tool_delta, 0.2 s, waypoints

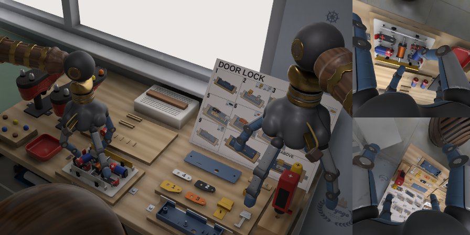R 244 591 605, 0 100 0, -71 0 70, 195, tips 0 -110 179, 109 0 179, 0 109 179, -109 0 179. L -224 848 939, 2 100 -2, -86 1 -50, 56, tips 0 38 179, 140 0 163, 0 -38 179, -146 0 158. Base. Camera 936, 3 61 79, 100 -5 0

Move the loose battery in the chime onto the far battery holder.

R500500500 L489509502500500485499t500499499i506500494m500500500r500500500 B500500500
